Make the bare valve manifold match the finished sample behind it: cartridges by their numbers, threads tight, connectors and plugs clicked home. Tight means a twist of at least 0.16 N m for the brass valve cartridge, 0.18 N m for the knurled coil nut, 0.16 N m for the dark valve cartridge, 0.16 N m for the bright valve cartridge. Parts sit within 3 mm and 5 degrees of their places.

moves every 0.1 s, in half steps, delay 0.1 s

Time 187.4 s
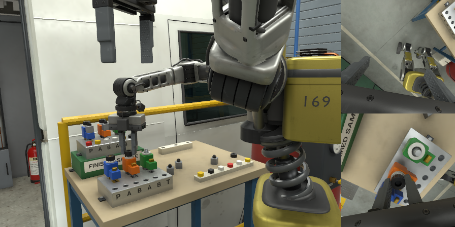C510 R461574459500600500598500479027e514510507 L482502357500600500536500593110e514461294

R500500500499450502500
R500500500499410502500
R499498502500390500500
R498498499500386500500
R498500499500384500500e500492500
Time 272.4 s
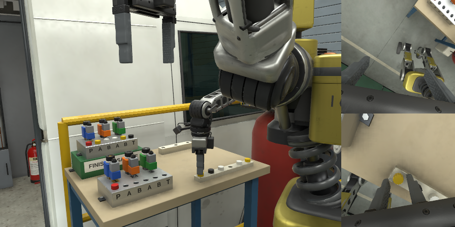C510 R521596468500600500519500598034e573524515 L489503366500600500554500584110e508460298

R500506500
hold
hold
R500500500498500499466
hold
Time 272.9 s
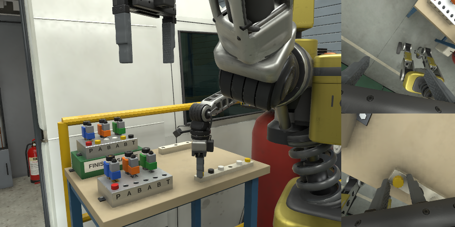C510 R521598468500600500519500598034e573525515 L489503366500600500554500584110e508460298

hold
hold
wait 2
R500486500
R498468499
R485440490e482468501
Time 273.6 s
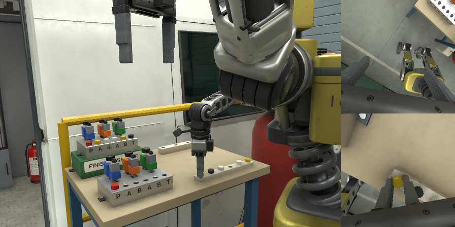C510 R521595468500600500519500598020e573523515 L489503366500600500554500584110e508460298

R463422478
R427434460
R398460444
R383482435
R380494432
